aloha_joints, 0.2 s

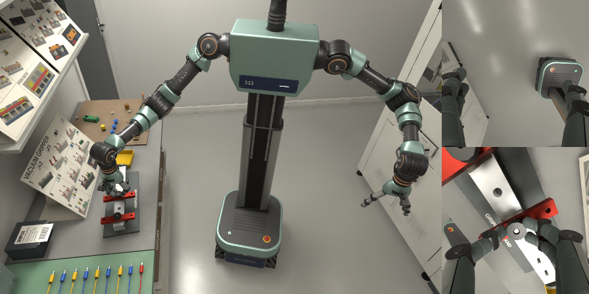R joints 22 38 62 -147 91 -105, 483 -549 96, -4 -2 -100, -4 -100 2, 21, tips 0 -19 144, 12 18 146, -12 20 146. L joints -13 64 100 -118 81 -81, 379 502 138, 0 0 -100, 0 -100 0, 126, tips 0 75 145, 12 -74 147, -12 -74 147. Torso joints 880. Base. Camera 1167 7 1046, -73 -14 -66, -19 98 1
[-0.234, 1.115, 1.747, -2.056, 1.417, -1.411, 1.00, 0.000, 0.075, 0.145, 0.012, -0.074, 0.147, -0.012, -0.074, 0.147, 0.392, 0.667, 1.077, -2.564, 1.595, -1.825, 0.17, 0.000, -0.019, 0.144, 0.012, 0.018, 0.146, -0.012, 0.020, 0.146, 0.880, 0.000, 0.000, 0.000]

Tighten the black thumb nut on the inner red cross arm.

[-0.236, 1.118, 1.748, -2.054, 1.414, -1.410, 1.00, 0.000, 0.075, 0.145, 0.012, -0.074, 0.147, -0.012, -0.074, 0.147, 0.412, 0.668, 1.045, -2.550, 1.601, -1.354, 0.05, 0.000, -0.013, 0.143, 0.012, 0.013, 0.144, -0.012, 0.013, 0.144, 0.880, 0.000, 0.000, 0.000]
